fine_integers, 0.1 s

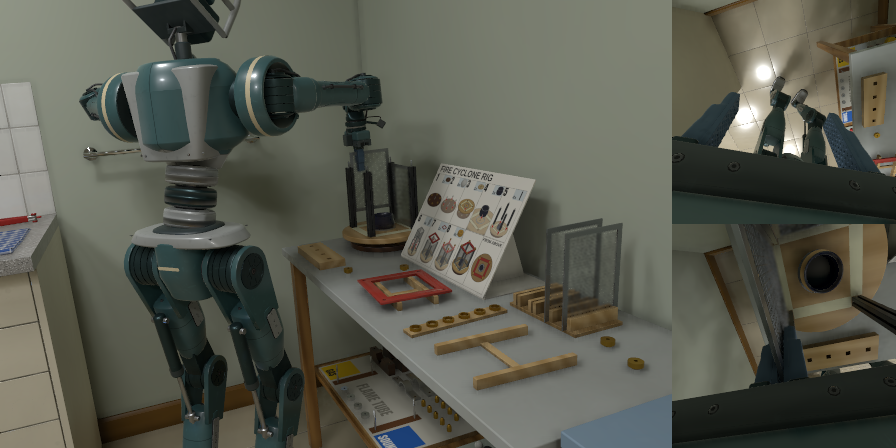R 609 -186 999, 3 -3 -100, -70 -72 0, 3. L 359 266 1166, 0 0 -100, 30 -95 0, 91. Base. Camera -1091 -924 1251, 87 43 -23, 43 -90 -8
60921,-18639,99947,28954,-11764,639,273,35896,26564,116565,-31017,-4796,-48,9065,0,0,0

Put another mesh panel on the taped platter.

60920,-18629,96847,28888,-11733,707,0,35888,26572,116550,-31017,-4795,-43,9065,3,12,2
